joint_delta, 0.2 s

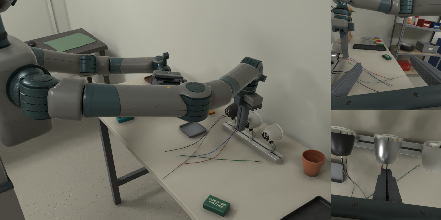R joints 79 36 -80 53 87 -87 23, 756 -367 108, -4 11 -99, -11 -99 -10, 2. L joints 62 14 -67 60 -40 69 -71, 638 -127 200, -34 -93 -15, -91 29 30, 128. Torso joints 741. Camera -169 -1181 912, 50 71 -50, 79 -61 -7

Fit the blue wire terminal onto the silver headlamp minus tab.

R498493507475498519479498 L501497500493501504498500
